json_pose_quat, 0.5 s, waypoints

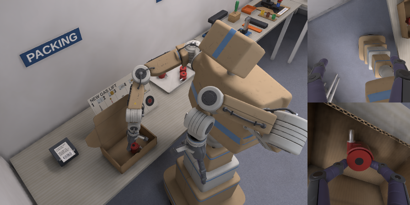R 444 -196 60, 11 -12 -99, 74 68 0, 40, tips 0 -28 145, 0 28 146. L 334 239 495, 0 0 -100, 0 -100 0, 126, tips 0 75 146, 0 -74 147. Base. Camera 602 569 1276, -25 -62 -74, -91 41 -4
{"right": {"position": [0.444, -0.196, 0.060], "rotation": [0.077, 0.401, 0.912, -0.035], "gripper": 0.040, "thumb": [0.000, -0.028, 0.145], "index": [0.000, 0.028, 0.146]}, "left": {"position": [0.334, 0.239, 0.495], "rotation": [0.000, -1.000, 0.000, 0.000], "gripper": 0.126, "thumb": [0.000, 0.075, 0.146], "index": [0.000, -0.074, 0.147]}, "base": [0.000, 0.000, 0.000]}

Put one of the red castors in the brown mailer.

{"right": {"position": [0.444, -0.196, 0.051], "rotation": [0.078, 0.401, 0.912, -0.033], "gripper": 0.025, "thumb": [0.000, -0.012, 0.140], "index": [0.000, 0.004, 0.138]}, "left": {"position": [0.334, 0.239, 0.494], "rotation": [0.001, -1.000, 0.000, 0.000]}}
